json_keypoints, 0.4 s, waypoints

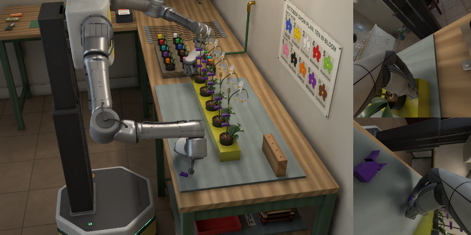R 408 -442 19, 49 52 -70, -73 69 0, 0, tips 18 42 122, 19 65 123, 7 47 79, -11 43 70. L 527 148 64, 11 -17 -98, 87 50 1, 0, tips 19 -46 120, 20 -55 121, 7 -49 67, -11 -47 60. Base. Camera 133 -1901 1163, 12 83 -54, 99 -16 -2
{"right": {"points": [349.2, -503.6, 103.4, 415.0, -448.4, 19.1, 400.5, -434.7, 19.0], "thumb": [18.2, 41.6, 122.2], "index": [18.9, 65.4, 123.5], "middle": [7.1, 46.8, 78.6], "ring": [-10.7, 43.3, 70.2]}, "left": {"points": [513.8, 168.8, 181.5, 535.7, 153.0, 64.1, 518.4, 143.0, 63.9], "thumb": [19.1, -45.9, 120.4], "index": [20.3, -54.7, 121.1], "middle": [7.3, -48.8, 67.5], "ring": [-10.8, -47.1, 60.0]}, "base": [0.0, 0.0, 0.000]}

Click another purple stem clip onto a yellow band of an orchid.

{"right": {"points": [349.3, -502.8, 116.3, 414.9, -447.7, 31.6, 400.4, -434.0, 31.6], "thumb": [22.0, 70.1, 106.8], "index": [23.9, 39.4, 107.5], "middle": [7.1, 46.9, 73.1], "ring": [-10.7, 43.3, 65.9]}, "left": {"points": [514.0, 170.1, 171.9, 535.7, 153.9, 54.6, 518.4, 143.9, 54.5], "thumb": [22.0, -72.8, 107.5], "index": [25.1, -32.0, 106.0], "middle": [7.3, -48.0, 68.1], "ring": [-10.8, -47.2, 60.0]}}
